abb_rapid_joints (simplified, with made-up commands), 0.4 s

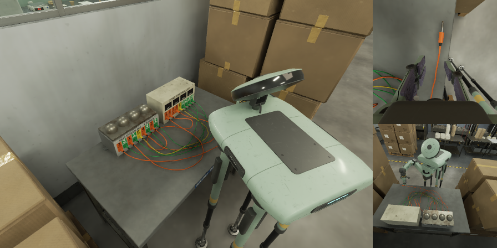R joints 109 103 -68 130 110 -97 82, 490 -238 96, 5 -8 -100, -85 -53 0, 44. Torso joints 582. Base. Camera -331 499 952, 69 -28 -67, -36 -93 3
MoveAbsJ [109.3,103.5,-67.8,129.6,109.5,-96.9,81.7], v10, fine, tool0;
g_MoveTo 44.3;
Set_torso [581.5];
Set_base [0.0,0.0,0.0];

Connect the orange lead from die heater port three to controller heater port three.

MoveAbsJ [110.9,102.0,-73.0,126.2,103.9,-95.4,80.1], v150, fine, tool0;
Set_torso [580.7];
Set_base [0.0,0.1,0.0];
